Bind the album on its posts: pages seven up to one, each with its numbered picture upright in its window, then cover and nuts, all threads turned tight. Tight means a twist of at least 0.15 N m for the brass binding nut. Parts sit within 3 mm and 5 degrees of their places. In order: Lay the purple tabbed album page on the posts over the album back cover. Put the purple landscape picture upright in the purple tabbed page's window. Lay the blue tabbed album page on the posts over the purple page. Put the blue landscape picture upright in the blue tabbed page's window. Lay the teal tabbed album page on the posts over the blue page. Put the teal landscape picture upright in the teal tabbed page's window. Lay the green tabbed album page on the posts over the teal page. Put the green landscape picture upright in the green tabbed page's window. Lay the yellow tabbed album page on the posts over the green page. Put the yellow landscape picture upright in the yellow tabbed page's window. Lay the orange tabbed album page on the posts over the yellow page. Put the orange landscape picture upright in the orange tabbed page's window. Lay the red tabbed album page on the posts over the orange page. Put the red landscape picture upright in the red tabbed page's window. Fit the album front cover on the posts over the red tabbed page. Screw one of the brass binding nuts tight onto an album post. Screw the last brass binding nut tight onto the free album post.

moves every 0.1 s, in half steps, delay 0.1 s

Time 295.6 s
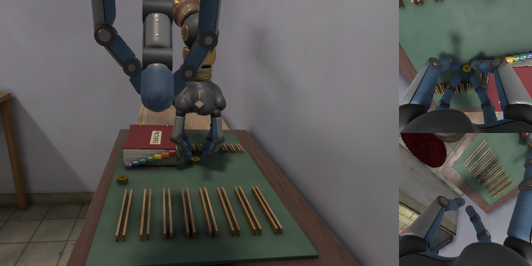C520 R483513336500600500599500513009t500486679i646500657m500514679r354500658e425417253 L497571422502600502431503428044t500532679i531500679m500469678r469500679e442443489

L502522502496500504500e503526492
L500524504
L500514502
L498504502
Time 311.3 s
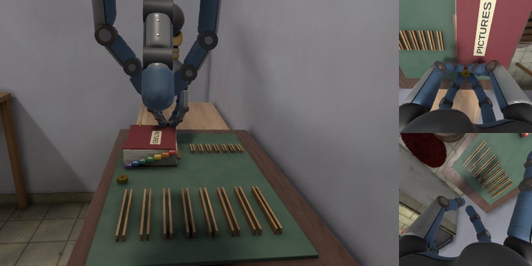C520 R484513336500600500599500513009t500486679i646500657m500514679r354500658e425417253 L475564457500600500427500431019t500520678i519500678m499482678r481501678e422431523

L496496500500592500500e502506498
L496498500500592500500
L496498500500594500500e505502494
L498496500500594500500
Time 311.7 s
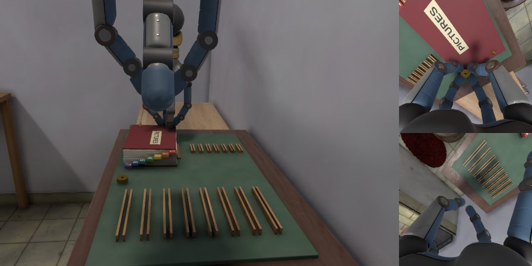C520 R484513336500600500599500513009t500486679i646500657m500514679r354500658e425417253 L475564457501600500400501496019t500520678i519500678m500482678r481501678e421431523

L496496500502592500500e504508496
L496498500500592500500i491502495e504508496
L498498500500592502500
L498496500500592500500e505504494
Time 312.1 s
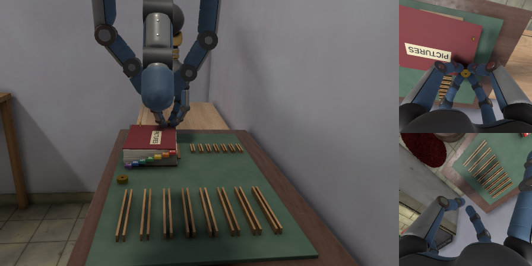C520 R484513336500600500599500513009t500486679i646500657m500514679r354500658e425417253 L475564457500600500422500562019t500520678i519500678m500482678r481501678e421432523

L498496502500592500500
L496496502500592500500e502506498
L498498502500592500500
L498498502500594500500e502504498
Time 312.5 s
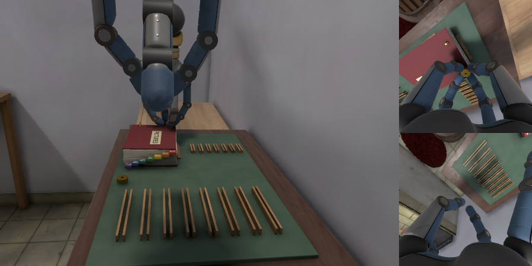C520 R484513336500600500599500513009t500486679i646500657m500514679r354500658e425417253 L475564457500600500481500598019t500520678i519500678m500482678r481501678e421432523

L498496502500594500500
L498496502500592500500e505502494
L498498502500592498500
L498496502500592498500e505504494
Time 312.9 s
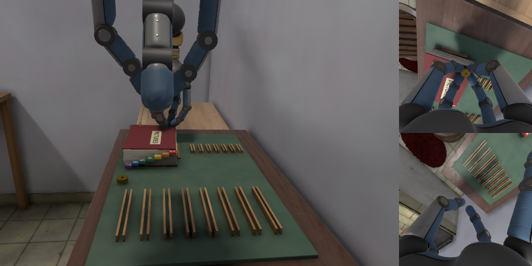C520 R484513336500600500599500513009t500486679i646500657m500514679r354500658e425417253 L475564457500600500550500587019t500520678i520500678m500482678r481501678e421432523

L498496502500592500500
L498498502500592500500e502504498
L498496502500592500500
L498496502500594500500e505502494
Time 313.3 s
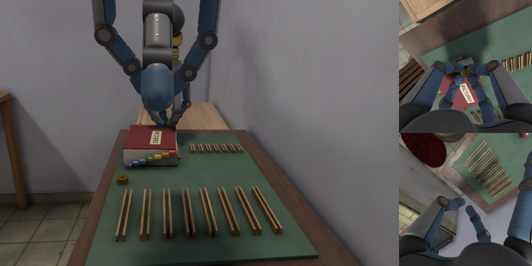C520 R484513336500600500599500513009t500486679i646500657m500514679r354500658e425417253 L474564457500600500594500534019t500520678i519500678m500482678r481501678e421432523

L500498502500594500500i491503495m503510494r508498496
L498496500500592498500e502506498
L498496500500592498500e502504498
L498498502500592500500e505502494
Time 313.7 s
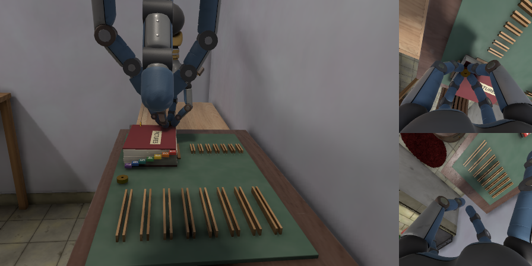C520 R484513336500600500599500513009t500486679i646500657m500514679r354500658e425417253 L474564457500600500593500464019t500520678i520501678m501482678r481500678e421432523

L500496500500574500500
L500496500500538500500i491501495m501510495
hold
hold
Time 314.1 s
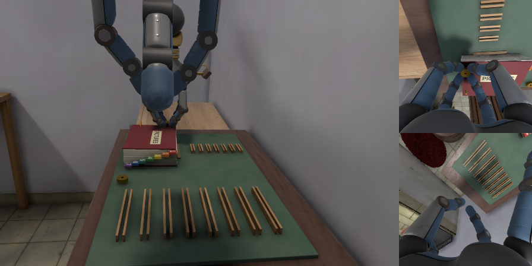C520 R483513336500600500599500513009t500486679i646500657m500514679r354500658e425417253 L474564457500600501575501434019t500520678i520501678m501481678r481500678e421432523

L498496500500510500500t500496498i492501497m501508496r506500497
L498494500500514500500t500498499i497500499m500503499r502500499
L498494500500476500500t500501500i501500500m500499500r499500500e502502498
L498494500500430498500r499500500e505500494
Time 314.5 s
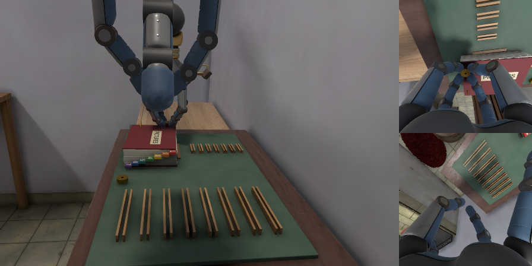C520 R484513336500600500599500513009t500486679i646500657m500514679r354500658e425417253 L475563457500600501577501436021t500520678i521501678m501480679r480499678e421432523

L498496500500410498500t500502500i502500499m500499499r498500500
L498496500500408500500t500503500i502500499m500499499r498500499e502506498
L498498502498408500500i502500499m499498499r498500499e502500496
L498498502500408500500t500501500i502500500
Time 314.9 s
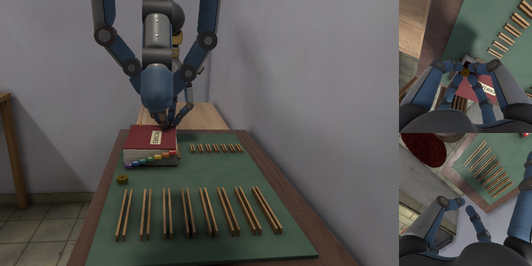C520 R483513336500600500599500513009t500486679i646500657m500514679r354500658e425417253 L475563457500600500600500500026t500524678i523501677m501478678r478499677e421431523

L496498502500408500500m500498500r498500501e502504498
L496498500500410500500t500501501i502499501m500497501r497501501
L498500500500410500500t500502501e502504498
L498500500500408500500i502499501m499498501
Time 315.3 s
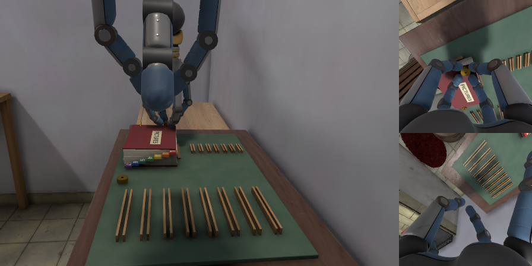C520 R483514336500600500599500513009t500486679i646500657m500514679r354500658e425417253 L475563457500600500576500565030t500525679i525500678m501475678r475500678e421432523

L498498502500408500500r499500501e505502494
L498498502500408500500t500501500
L498498500500408498500m500499500r499500500e505502494
L496498500500408500500
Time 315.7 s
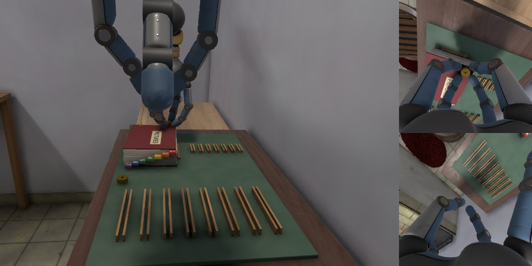C520 R484514336500600500599500513009t500486679i646500657m500514679r354500658e425417253 L475563457500600500516500599032t500526679i526500678m500474679r474500679e421431523

L498498500500410500500e504506496
L498500502500410500500e505500494
L498498502500408500500
L498498500500408500500e502504498
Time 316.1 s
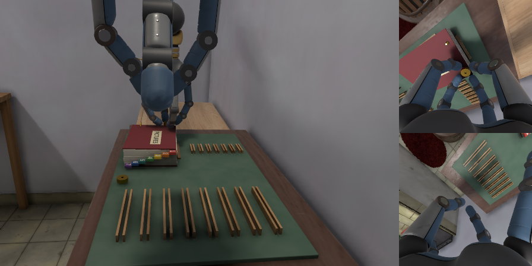C520 R484514336500600500599500513009t500486679i646500657m500514679r354500658e425417253 L475563457500600500448500586033t500526679i526500678m500474679r474500679e421431523

L498498500500408500500
L498500502500408500500e502502498
L498500502500410500500
L498498500500410498500e505502494
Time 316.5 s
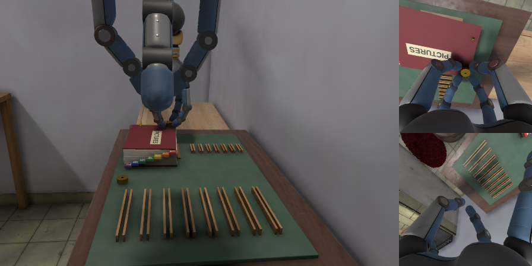C520 R484513336500600500599500513009t500486679i646500657m500514679r354500658e425417253 L475563457500600500405500532033t500526679i526500678m500474679r474500679e422431522

L496498500500408498500
L496498500500408500500e505500494
L498498500500408500500
L500498502500408500500e505502494
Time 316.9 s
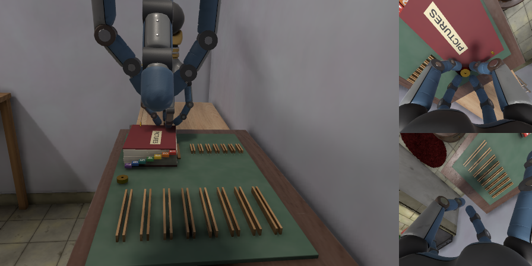C520 R483513336500600500599500513009t500486679i646500657m500514679r354500658e425417253 L475563457500600501407500463033t500526679i526500678m500474679r474500679e422430522

L498500502498410500500
L498500500500410498500e502504498
L496500502500408498500e505502494
L496500500500408500500
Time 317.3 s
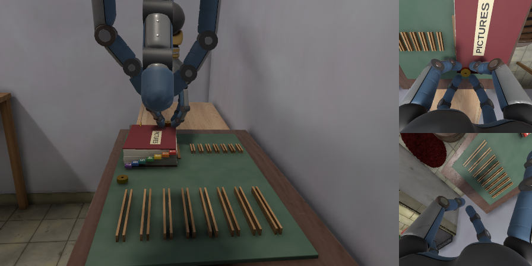C520 R484513336500600500599500513009t500486679i646500657m500514679r354500658e425417253 L475563457500600500453501411033t500526679i526500678m500474679r474500679e422429522

L498500500500408500500e504506496
L498500502500412500500e505500494
L498500502500440498500
hold
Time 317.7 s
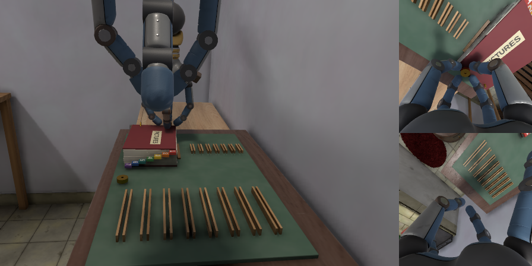C520 R484514336500600500599500513009t500486679i646500657m500514679r354500658e425417253 L475563457500600501512501401033t500526679i526500678m500474679r474500679e422429521

hold
hold
L498498500500492500500t500496500i497500500m500504500r504500500
L498500500500482500500t500495500i496500500m500505500
